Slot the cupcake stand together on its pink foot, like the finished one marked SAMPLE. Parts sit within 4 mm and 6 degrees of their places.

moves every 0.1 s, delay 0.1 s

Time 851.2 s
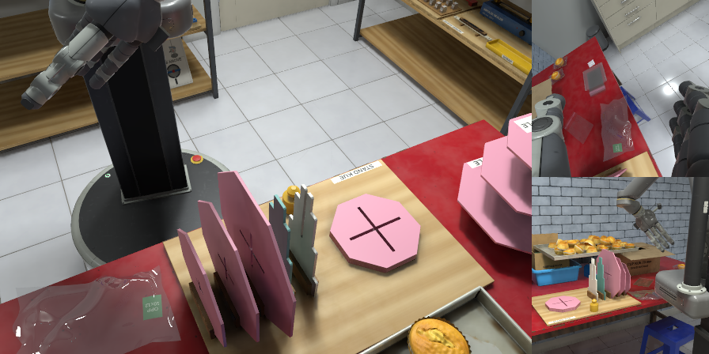C547 R428599391428563473498538592152t500408676i530590678m500590678r470590678e426500474

hold
R500503500
R500510500e500509500
R500517500e500518501
R500519500e499521501
R500515500e499517501
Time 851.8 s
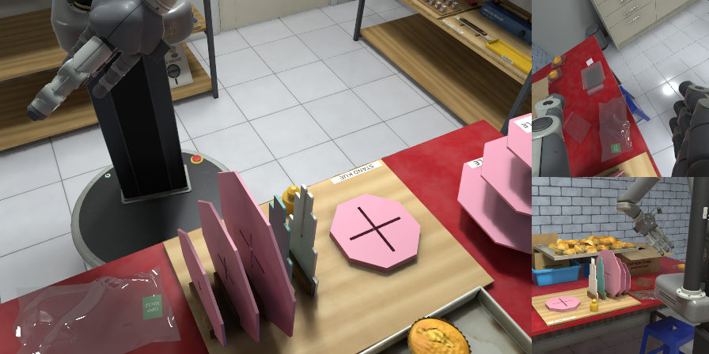C547 R428603391428563473498538593152t500408676i530590678m500590678r470590678e426504473

R499508500e499510501
hold
R500500500
hold
hold
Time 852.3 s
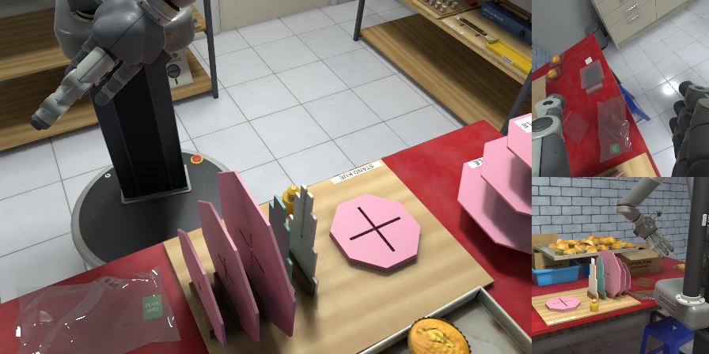C547 R428607391428563472498538592152t500408676i530590678m500590678r470590678e426508474

R502500500499501499500t500501500i500499500m500499500r500499500
R505499500497503498500t500510500i500490500m500490500r500490500
R510497499495507497500t500512500i500488500m500488500r500488500
R515495498493510496500t500510499i500489499m500489499r500489499
R518494498491512495500t500508499i500490499m500490499r500490499
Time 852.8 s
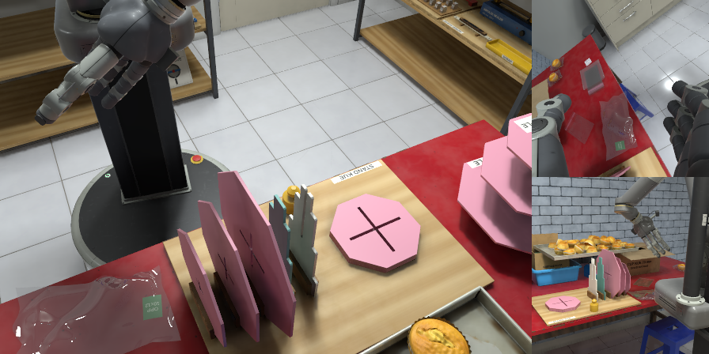C547 R431606391428564474507543590138t500418677i530579679m500579679r470579679e427509473

R520494498490513495500t500507500i500489500m500489500r500489500
R521494498490513495500t500506500i500495500m500495500r500495500
R522494498490513494500t500507500i500496500m500496500r500496500
R521494498490514494500t500499500
R521493498490514494500t500505501i500494500m500494500r500494500
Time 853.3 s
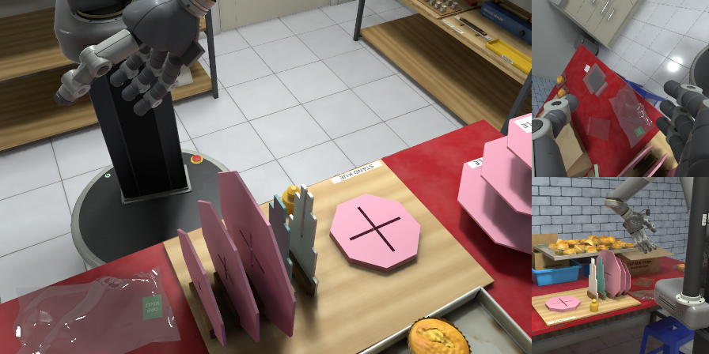C547 R443603390429567480533557575117t500428676i530568678m500568678r470568678e431511469

R521493497490513494500t500503499i500499500m500499500r500499500
R521493498489513494500t500503499i500499500m500499500r500499500
R521494498489514494500t500510501i500496501m500496501r500496501
R521495498490514494500t500501500i500501500m500501500r500501500
R521496498490513494500
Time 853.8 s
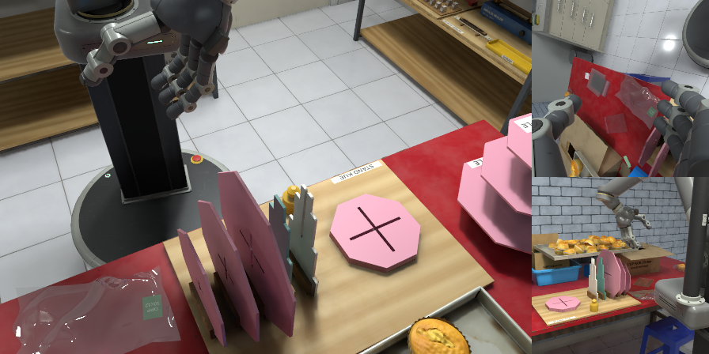C547 R455599389432572484558565549107t500433677i530564678m500564678r470564678e436513465

R522496498490513494500
R524498498490513494500
R525500497490514494500
R524500498490514494500
R524499498489513494500
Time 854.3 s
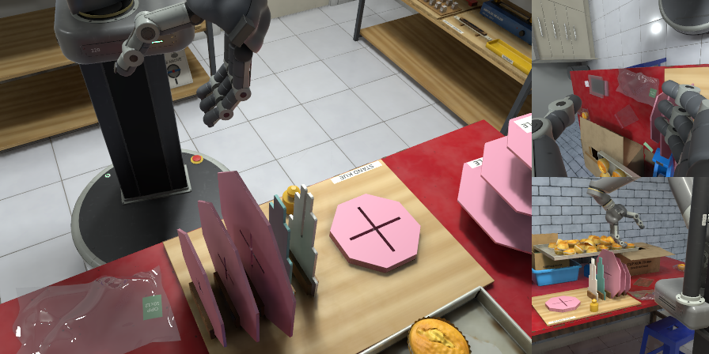C547 R468598388437576487574564519111t500431676i530566678m500566678r470566678e442517461

R524499498489513494500
R524500498490513494500
R524500498490513494500
R524500498489514494500
R525500498490513494500
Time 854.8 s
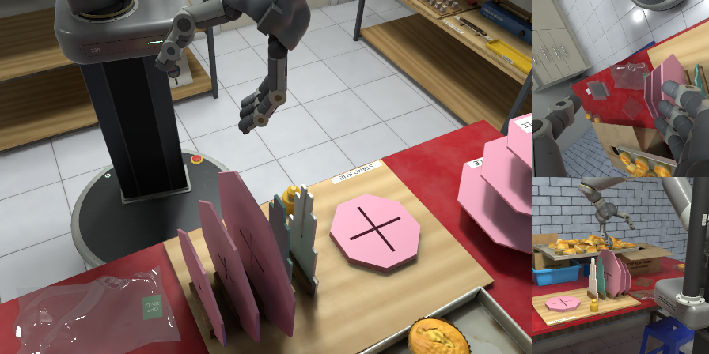C547 R482598386442580487581556485111t500431676i530566678m500566678r470566678e448521458

R525500498490513494500
R524500498489513494500
R524500498489513494500
R524501498490513494500
R524503498490513494500
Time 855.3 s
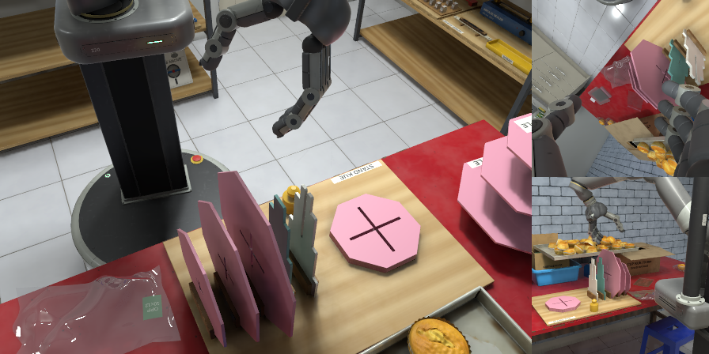C547 R496598385447584484579541453111t500431676i530566678m500566678r470566678e455525456

R524511499490513494500
R524520499491512494500
R524531498491511495500
R523541498492510495500
R523545498492510495500
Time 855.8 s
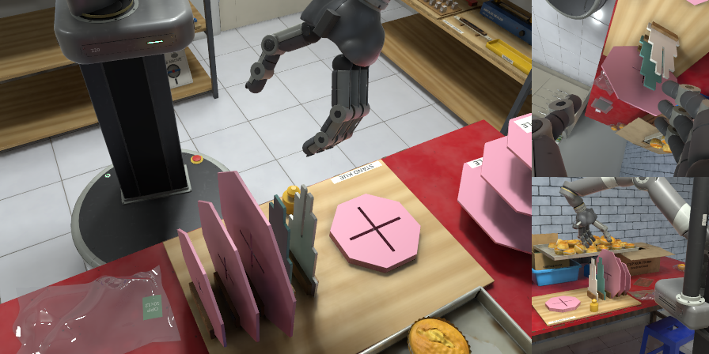C547 R510609384452586481567523430111t500431676i530566678m500566678r470566678e463532454

R523546498492510495500
R524547499492509495500
R523548498492509495500e515524490
R522547498492509495500
R520545497493509495500
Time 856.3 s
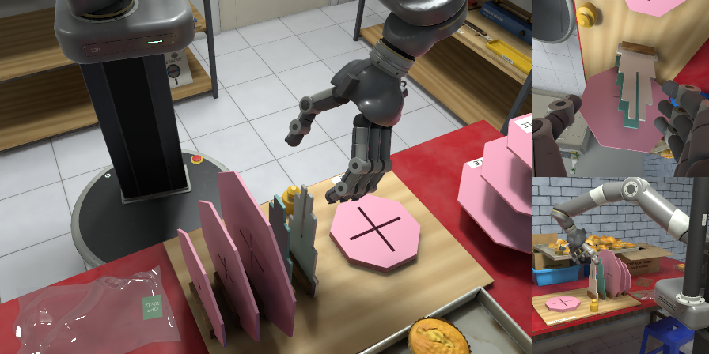C547 R523636383455586477553506415111t500431676i530566678m500566678r470566678e473545449

R516541495494506496500
R511536492496504497500
R505529489498502498500
R500523489
R499515492
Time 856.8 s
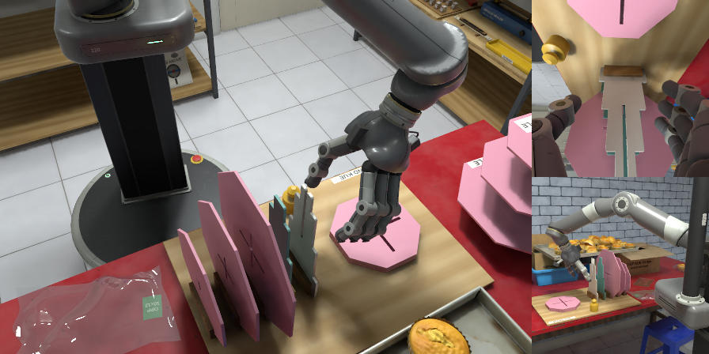C547 R529656379456586475545497411111t500431676i530566678m500566678r470566678e481560445

R499508495
hold
R500500500500500499500
hold
hold
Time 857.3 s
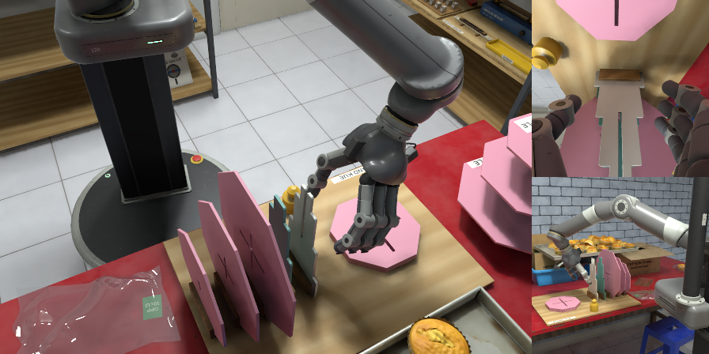C547 R529659377457587475545496411111t500431676i530566678m500566678r470566678e481563443

R497502499
R494506497
R490510495
R486514493
R484515492
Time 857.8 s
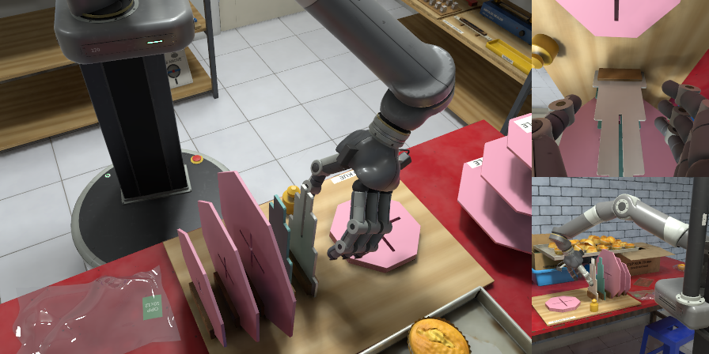C547 R526662376457587475545496411111t500431676i530566678m500566678r470566678e480562442

R483515492499500500500
R484514492
R485512492
R489509494
R493506497
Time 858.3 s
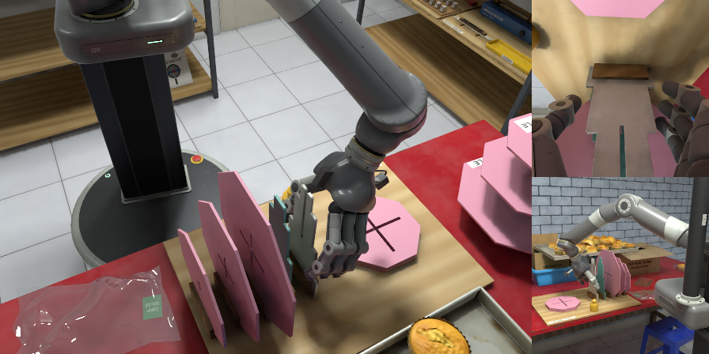C547 R517670371457586474545495411111t500431676i530566678m500566678r470566678e477562439

hold
hold
hold
Rt500508500i500492500m500492500r500492500
Rt500512500i500488500m500488500r500488500
Ri500488500m500488500r500488500
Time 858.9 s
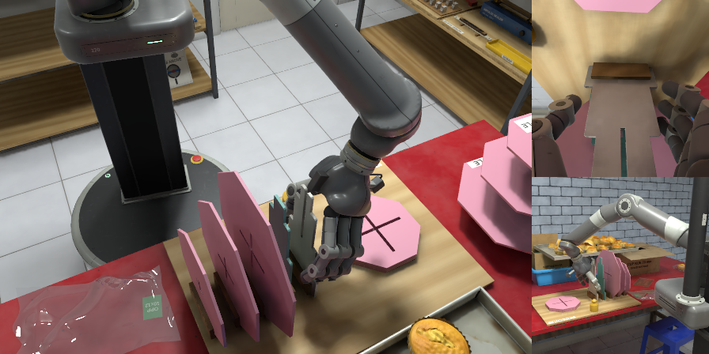C547 R516671371457586474545495411108t500433676i530564678m500564678r470564678e476562438

Rt500507500i500495500m500495500r500495500
Rt500505500i500496500m500501500r500496500
Rt500497500i500498500m500498500r500498500
Rt500505500i500494500m500492500r500494500
Rt500514499i500491499m500488499r500491499
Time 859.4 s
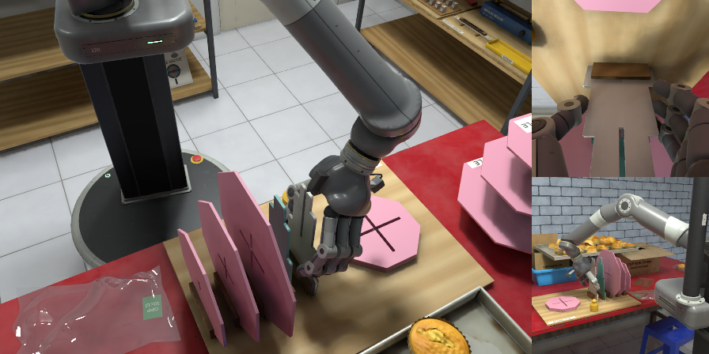C547 R516671371457586474545495411091t500442676i530553678m500556678r470553678e476562438

Rt500518499i500490500m500488500r500490500
Rt500520498i500488499m500483499r500488499
Rt500514498
Rt500508499i500497500m500483499r500497500
Rt500504500i500502501m500484500r500502501
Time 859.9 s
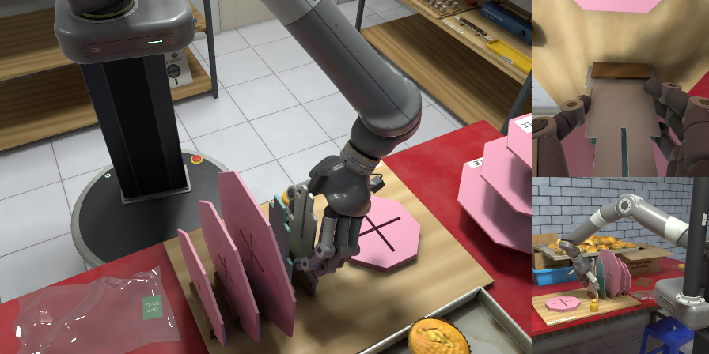C547 R516671371457586474545495411086t500447676i530539677m500557678r470539677e476562438

R500498500t500501500i500505501m500486500r500505501
R500495500t500501500m500488499
R500488500t500502500i500504500m500489499r500504500
R499480500t500502500m500491499
R501475501500499500500m500492500e493487502
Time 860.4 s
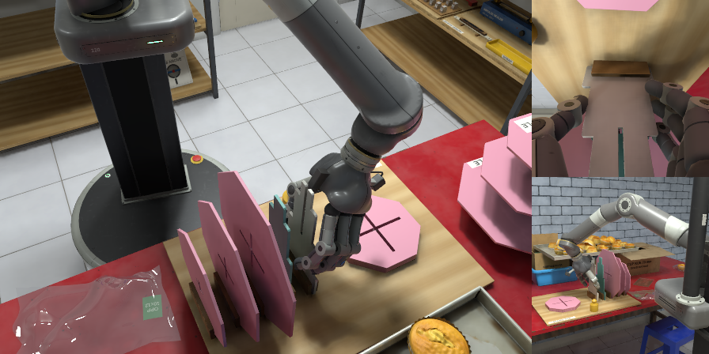C547 R516669371457586474545495411088t500442676i530543678m500553678r470542678e476560438

R504473502501497500500t500503500
R509477505501494500500t500503500i500501500m500493500r500501500
R516484510500490500500
R521491514500487501500
R526496516500484501500t500504500
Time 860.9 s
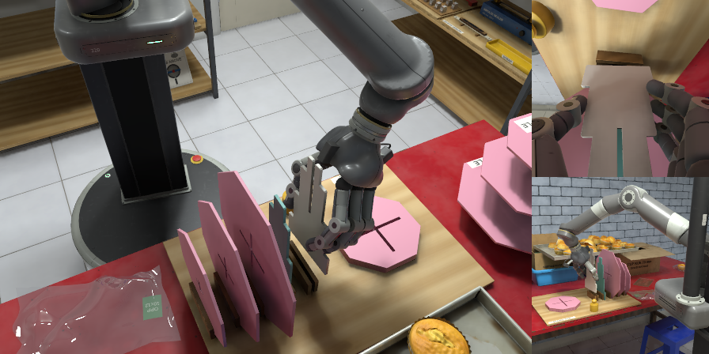C547 R520656373460587470553496415088t500441676i530544678m500553678r470544678e473553442

R527499517500482500500
R525499516500482500500
R522499514500482499500
R517502512500481499500
R514502510500481500500
